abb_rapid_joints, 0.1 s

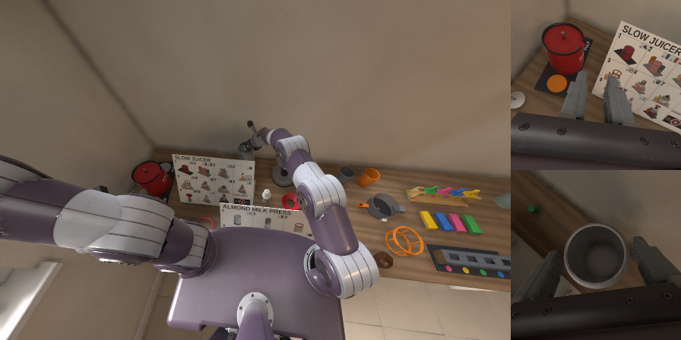R joints -23 70 15 47 -130 -20 -68, 648 123 207, 41 46 -79, 74 -67 0, 94. L joints 91 7 33 133 101 52 8, 231 463 365, 77 25 -58, 29 -96 -2, 26. Torso joints 879. Base. Camera 13 10 942, 54 6 -84, 10 -99 0
T_ROB_R: MoveAbsJ [-22.8,69.7,15.1,46.6,-130.0,-20.2,-68.5], vmax, fine, tool0;
T_ROB_R: g_MoveTo 94.0;
T_ROB_L: MoveAbsJ [90.8,6.6,33.1,132.5,101.3,52.4,8.2], vmax, fine, tool0;
T_ROB_L: g_MoveTo 25.6;
Set_torso [879.0];
Set_base [0.0,0.0,0.0];

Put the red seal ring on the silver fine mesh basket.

T_ROB_R: MoveAbsJ [-19.8,62.1,19.5,51.0,-126.8,-20.4,-73.0], vmax, fine, tool0;
T_ROB_L: MoveAbsJ [86.4,12.0,38.2,128.4,101.8,50.9,0.5], vmax, fine, tool0;
T_ROB_L: g_MoveTo 25.8;
